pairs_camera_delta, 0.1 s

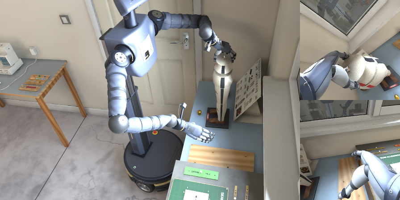R 296 169 1506, 54 18 82, 74 37 -56, 96, tips 15 -23 117, 21 117 118, 4 117 119, -13 117 115, -28 114 95. L 439 -239 1586, 18 59 79, -96 -6 27, 85, tips 16 3 125, 24 -97 125, 6 -97 125, -10 -43 56, -22 -42 51. Base. Camera 1477, -15 -72 -68

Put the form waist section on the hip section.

R: position x=+0 y=+0 z=+0 rotation rx=+0.1 ry=+0.0 rz=+0.1 thumb thumb_x=+0 thumb_y=+0 thumb_z=+0 index index_x=+0 index_y=+0 index_z=+0 middle middle_x=+0 middle_y=+0 middle_z=+0 ring ring_x=+0 ring_y=-1 ring_z=+0 little little_x=+0 little_y=+0 little_z=+0 | L: position x=+0 y=+3 z=+3 grip=-15 thumb thumb_x=+2 thumb_y=-45 thumb_z=-3 index index_x=-2 index_y=+25 index_z=+1 middle middle_x=+0 middle_y=+23 middle_z=-2 ring ring_x=+0 ring_y=+0 ring_z=+0 little little_x=+0 little_y=+0 little_z=+0 | base forward=+0 left=+0 turn_left=+0.0
